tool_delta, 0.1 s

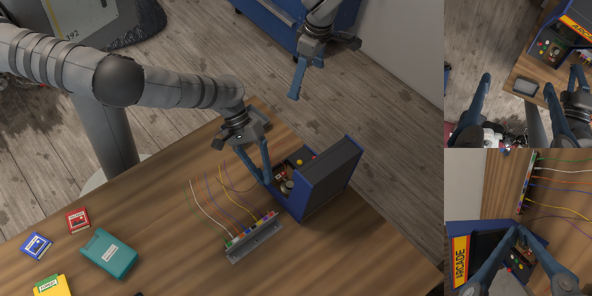R 113 973 565, 42 71 -57, -73 64 25, 2. L 220 821 781, 0 100 0, -57 0 -82, 124. Camera 1069, 0 83 56, 100 0 0

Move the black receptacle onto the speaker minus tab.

R486493499500500473498
